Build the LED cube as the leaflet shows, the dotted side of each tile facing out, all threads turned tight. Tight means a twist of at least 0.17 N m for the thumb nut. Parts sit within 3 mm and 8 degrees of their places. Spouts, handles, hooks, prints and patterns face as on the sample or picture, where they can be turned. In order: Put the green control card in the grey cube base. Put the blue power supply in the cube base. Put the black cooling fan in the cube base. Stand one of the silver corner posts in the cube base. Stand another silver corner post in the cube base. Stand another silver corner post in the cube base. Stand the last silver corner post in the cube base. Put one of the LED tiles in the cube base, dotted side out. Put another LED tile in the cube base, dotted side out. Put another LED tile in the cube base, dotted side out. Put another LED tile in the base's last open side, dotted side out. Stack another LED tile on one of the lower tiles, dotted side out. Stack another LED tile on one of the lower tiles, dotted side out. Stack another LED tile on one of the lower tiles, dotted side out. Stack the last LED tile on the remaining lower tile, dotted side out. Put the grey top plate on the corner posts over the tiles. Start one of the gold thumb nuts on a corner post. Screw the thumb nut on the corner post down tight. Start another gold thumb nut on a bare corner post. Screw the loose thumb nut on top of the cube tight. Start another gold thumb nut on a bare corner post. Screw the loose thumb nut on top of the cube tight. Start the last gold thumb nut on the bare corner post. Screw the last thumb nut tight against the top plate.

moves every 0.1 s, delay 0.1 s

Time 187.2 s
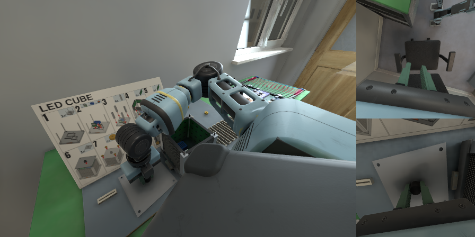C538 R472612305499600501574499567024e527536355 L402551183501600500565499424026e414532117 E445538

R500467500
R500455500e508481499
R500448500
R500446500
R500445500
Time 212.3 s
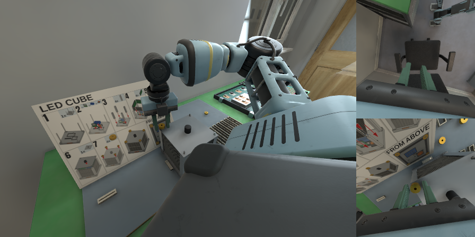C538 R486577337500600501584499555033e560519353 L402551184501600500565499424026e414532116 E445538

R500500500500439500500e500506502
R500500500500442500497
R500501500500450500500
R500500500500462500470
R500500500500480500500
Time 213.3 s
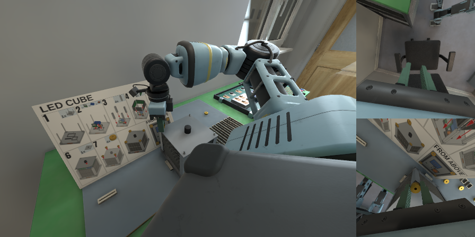C538 R486578337500600501510499600024e560521354 L402552184501600500565499424026e414532116 E445538

R500500500500549500500
R500500500500557500500
R500500500500560500500
R500500500500560500500e500497499
R500500500500561501500
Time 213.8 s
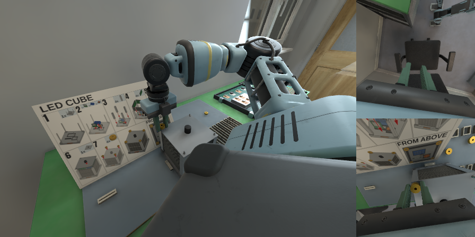C538 R486578337500600501589499545024e560519353 L402552184501600500565499424026e414532117 E445538

R500500501500561501500
R500500501500561500500e500496499
R500500501500561500500
R500500500500561500500
R500500500500561500500e500495498
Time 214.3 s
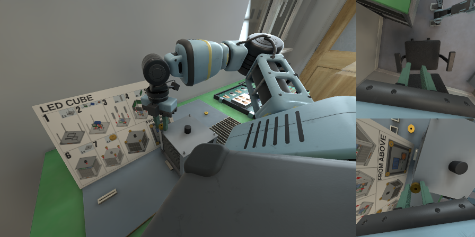C538 R485578337500600501579500439024e560517352 L402552184501600500565499424026e414532117 E445538

R501500500500561501500
R501500500500561501500
R501500500500560500500e500495498
R500500500500560500500
R500500500500561500500
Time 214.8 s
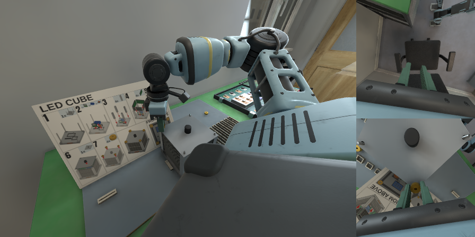C538 R486578337500600501480501402024e560514351 L402551184501600500565499424026e414532117 E445538

R500500500500561500500
R501500500500561500500e501495498
R500500500500561500500
R500500500500561500500
R500500500500561501500
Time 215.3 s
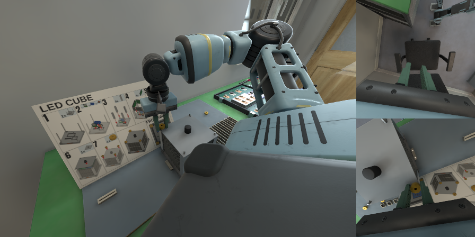C538 R486578337500600501406501465024e560510350 L402551184501600500565499424026e414532116 E445538

R500500500500560501500e500492496
R500500500500560501500
R500500500500561501500
R500500500500559501500e500491495
R500500500500550500500
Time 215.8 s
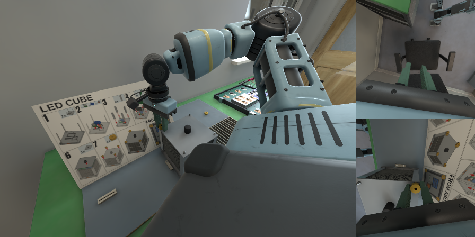C538 R486578337500600501435500576024e559504346 L402552184501600500565499424026e414532117 E445538

R500500500500538500500
R500500500501520500500
R500499500501506500500
hold
hold
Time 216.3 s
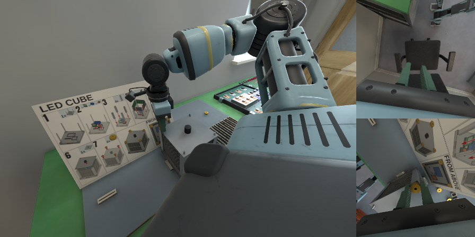C538 R486578337500600501465499594024e559502345 L402551184501600500565499424026e414532116 E445538

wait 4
R500499500500500501510
R500498500500500501509
hold
R500500500
R500501500500495499500
R500501500500481499500
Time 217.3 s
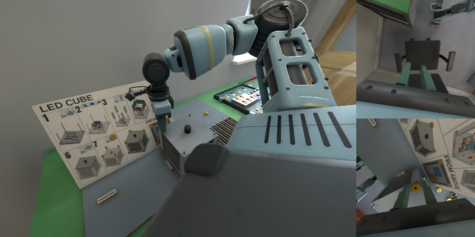C538 R486577337500600501465499594033e559502345 L402552184501600500565499424026e414532117 E445538

R500500500500466500500
R500500500500452500500
R500500500500443500500e502513507
R500500500500440500500
R501500500500439500500
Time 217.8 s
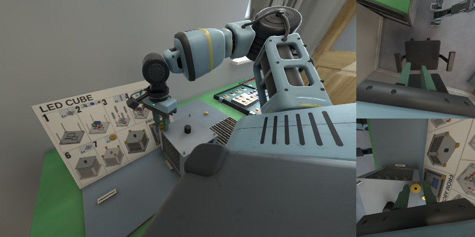C538 R486577337500600501409499541033e560507348 L402552184501600500565499424026e414532117 E445538

R500500500500439499500
R500500500500439499500e500511505
R500500500500439500500
R500500500500439500500
R500500500500440500500
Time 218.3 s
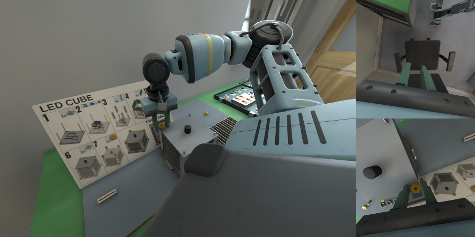C538 R486577337500600501424500436033e560512350 L402551184501600500565499424026e414532116 E445538

R500500500500440500500
R500500500500439500500
R500500500501439500500e499508503
R500500500501439500500
R500501500500439499500
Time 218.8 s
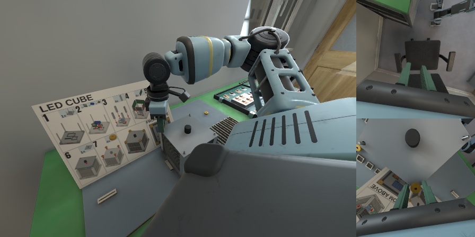C538 R486577337500600501524501403033e561515352 L402551184501600500565499424026e414532117 E445538

R500500500500439499500
R500500500500440500500e500506502
R500500500500440500500
R500500500500439500500
R500500500500439500500e500506502
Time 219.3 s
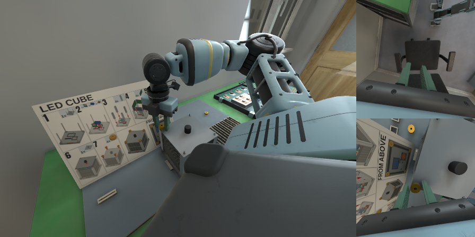C538 R486577337500600501598500479033e560518352 L402552184501600500565499424026e414532116 E445538

R500500500500439500500
R501500500500439500500
R500500500500439500500e500506502
R500501500501439500500
R500500501501442500497
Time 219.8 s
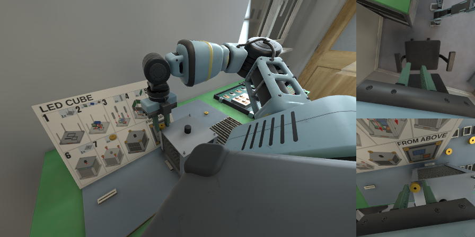C538 R486577337500600501561499579033e560521354 L402552184501600500565499424026e414532117 E445538

R500500500500450500500
R500500500500462500470
R500500500500480500500
hold
hold
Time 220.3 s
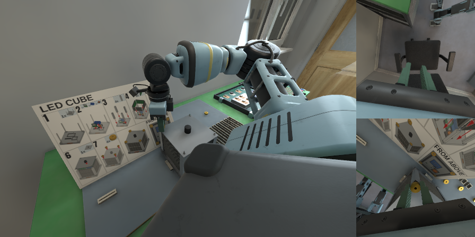C538 R486578337500600501498499600023e561521354 L402552184501600500565499424026e414532117 E445538

R500500500500505500500
R500500500500519500500e500503501
R500500500500535500500
R500500500500549500500
R500500501500557500500
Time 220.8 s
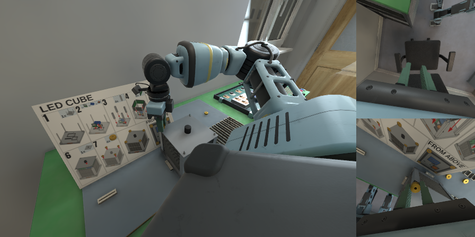C538 R486578337500600501534499594023e560521354 L402552184501600500565499424026e414532117 E445538

R500500501500560500500
R500500501500561500500e500497499
R500500501500561500500
R500500501500561500500
R501500501500561500500e501497499
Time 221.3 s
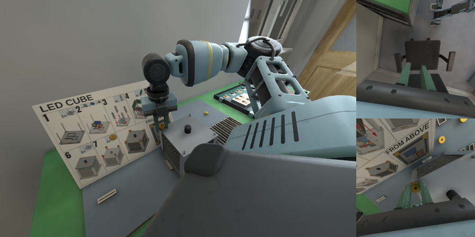C538 R486577337500600501599500512023e560518353 L402551184501600500565499424026e414532117 E445538

R501500501500561500500
R501500501500561500500
R501500501500561500500
R501500501500561500500e500495498
R501500500500561500500
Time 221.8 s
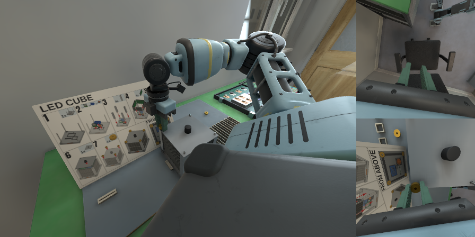C538 R486578337500600501554500416022e561516352 L402552184501600500565499424026e414532117 E445538

R501500500500560500500
R501500500500560500500e500495498
R501500500500561500500
R501500500500561500500
R501500500500561500500e500493497
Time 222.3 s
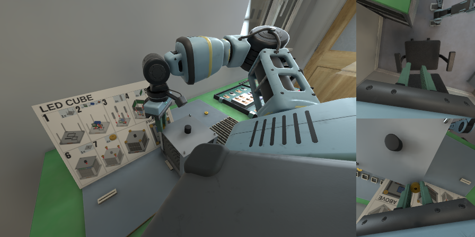C538 R486578337500600501448501415022e560512350 L402552184501600500565499424026e414532117 E445538

R501500500500561500500
R501500500500561500500
R501500500500560501500e499493496
R500500500500560501500
R500500500500561500500
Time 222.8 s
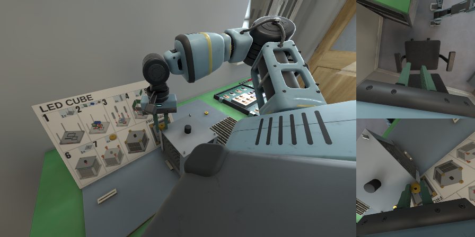C538 R486578337500600501400500509022e560508348 L402552184501600500565499424026e414532117 E445538

R500500500500561500500e500491496
R500500500500558500500
R500500500501550500500
R500500500501538500500
R500500500500521501500
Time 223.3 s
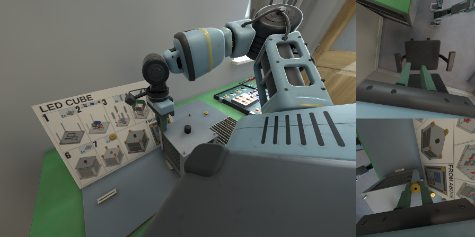C538 R486578337500600501455500589022e559502346 L402551184501600500565499424026e414532117 E445538

hold
hold
hold
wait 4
R500500500500500500511
hold
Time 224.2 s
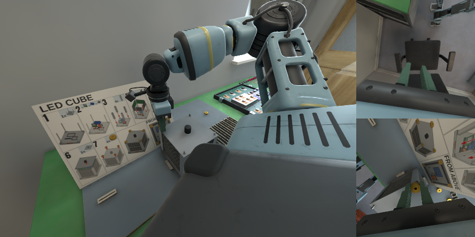C538 R486578337500600501465499594022e559502345 L402552184501600500565499424026e414532116 E445538

hold
hold
R500500500500495500500
R500500500500481500500
R500501500500465500500
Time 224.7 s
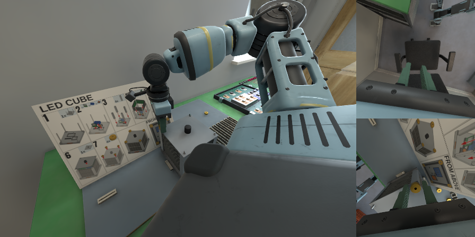C538 R486578337500600501460499592033e559503346 L402552184501600500565499424026e414532117 E445538

R500501500500451500500e501512506
R500500500501443499500
R500500500501440499500
R500500500500440500500
R500500500499440500500e502513506
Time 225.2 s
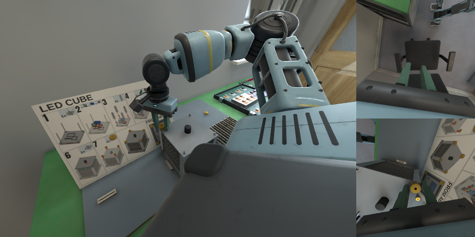C538 R486578337500600501402500520033e560508348 L402551184501600500565499424026e414532117 E445538

R500500501500439499500
R500500500500439499500
R500500500500439500500
R500500500500439500500
R501500500500439500500e501508503
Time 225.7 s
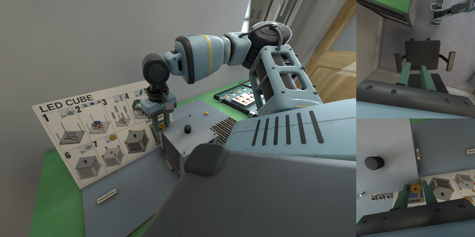C538 R486578337500600501440501420033e560512350 L402552184501600500565499424026e414532117 E445538

R500500500500440500500
R500500500500440500500
R500500500500439499500e499507503
R500500500501439499500
R500501500500439500500
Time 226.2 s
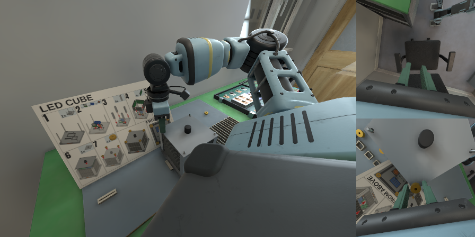C538 R486578337500600501545500411033e560516352 L402552184501600500565499424026e414532117 E445538

R500500500500439500500
R500500500500439500500e500506502
R500500500500439500500
R500500500500440500500
R500500500500440500500e500506502
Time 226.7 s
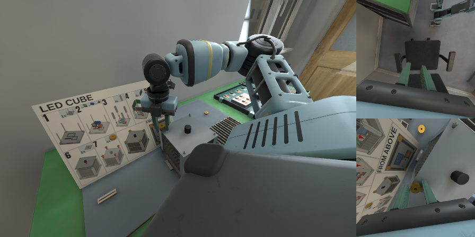C538 R486578337500600501600500502033e561519353 L402551184501600500565499424026e414532117 E445538

R500500500500439500500
R500500500500439500500
R500500500501439500500
R500500500501442500497e500506502
R500500500500450500500
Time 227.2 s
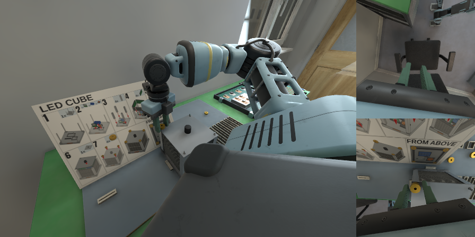C538 R486578337500600501552499586033e560520353 L402551184501600500565499424026e414532116 E445538

R500500500500462500469
R500500500500480500500
hold
R500500500500499500500
R500500500500505500500
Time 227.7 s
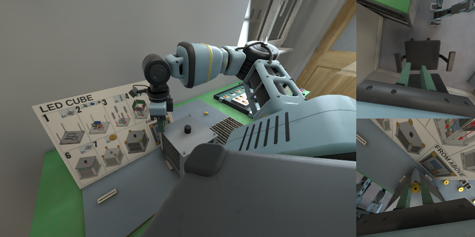C538 R486578337500600501498499600024e560522354 L402552184501600500565499424026e414532117 E445538

R500500500500519500500
R500500500500535500500
R500500500500549500500e500500500
R500500500500557500500
R500500501500560500500
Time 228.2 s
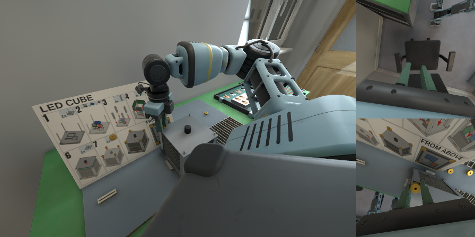C538 R486578337500600501543499590024e560521354 L402552184501600500565499424026e414532117 E445538

R500500501500560500500
R500500501500561501500
R501500501500561501500e502498499
R501500501500561501500
R501500501500561500500
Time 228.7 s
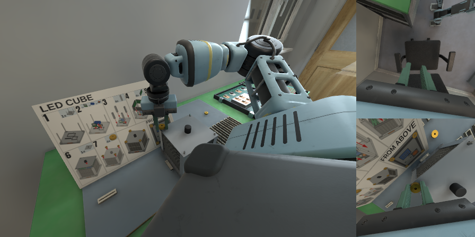C538 R486578337500600501600500490024e561518353 L402551184501600500565499424026e414532117 E445538

R501500501500561500500
R501500501500561500500e501497499
R501500501500561500500
R501500501500561501500
R501500501500561501500
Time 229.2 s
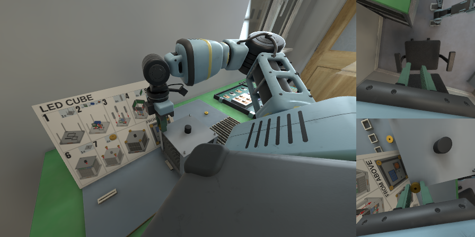C538 R486578337500600501534501406024e561515352 L402552184501600500565499424026e414532117 E445538

R501500500500561500500e500495498
R501500500500561500500
R501500500500561500500
R501500500500560500500
R501500500500560500500e500494498
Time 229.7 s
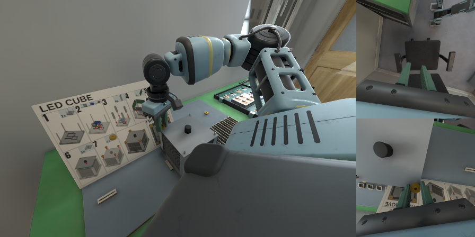C538 R486578337500600501439501421024e560512350 L402551184501600500565499424026e414532117 E445538

R501500500500561500500
R501500500500561500500
R501500500500561501500
R500500500500561501500e500492496
R500500500500561501500
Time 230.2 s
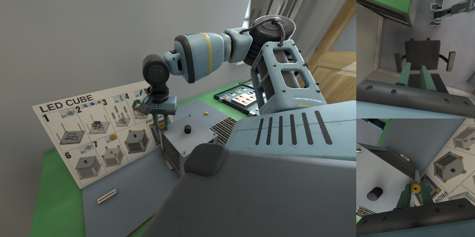C538 R486578337500600501405500531024e560507348 L402552184501600500565499424026e414532117 E445538

R500500500500558501500
R500500500500550501500
R500500500500538501500
R500500500500520500500e500498499
hold
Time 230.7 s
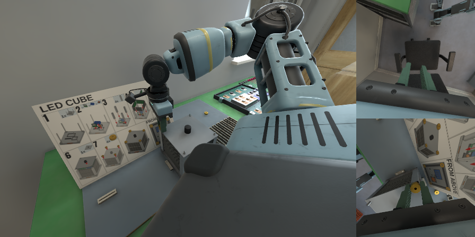C538 R486578337500600501464499593024e559503346 L402552184501600500565499424026e414532117 E445538

hold
R500500500500500500510
hold
hold
hold
